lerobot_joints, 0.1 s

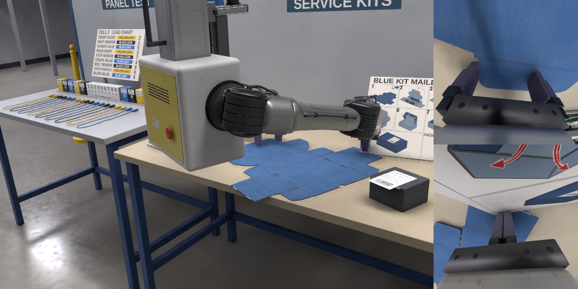R joints 77 7 -88 52 75 -67 16, 693 -12 836, 23 15 -96, 51 -86 -1, 0. L joints 78 57 -98 102 82 -76 -43, 488 324 817, -7 0 -100, -100 -2 7, 94. Torso joints 280. Base. Camera -486 -1093 1416, 43 84 -33, 88 -48 -7
{"right_j1.pos": 76.6, "right_j2.pos": 6.6, "right_j3.pos": -87.7, "right_j4.pos": 51.8, "right_j5.pos": 74.9, "right_j6.pos": -66.7, "right_j7.pos": 15.9, "right_grip.pos": 0, "left_j1.pos": 77.9, "left_j2.pos": 57.0, "left_j3.pos": -97.8, "left_j4.pos": 101.9, "left_j5.pos": 82.4, "left_j6.pos": -76.4, "left_j7.pos": -42.6, "left_grip.pos": 100, "t1.pos": 279.6, "forward.pos": 0.0, "left.pos": 0.0, "turn_left.pos": 0.0}

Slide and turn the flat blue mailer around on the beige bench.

{"right_j1.pos": 76.5, "right_j2.pos": 6.1, "right_j3.pos": -87.6, "right_j4.pos": 50.9, "right_j5.pos": 74.9, "right_j6.pos": -66.4, "right_j7.pos": 15.6, "right_grip.pos": 5, "left_j1.pos": 77.7, "left_j2.pos": 57.6, "left_j3.pos": -97.9, "left_j4.pos": 103.6, "left_j5.pos": 82.3, "left_j6.pos": -76.7, "left_j7.pos": -40.7, "left_grip.pos": 100, "t1.pos": 279.4, "forward.pos": 0.0, "left.pos": 0.0, "turn_left.pos": 0.0}
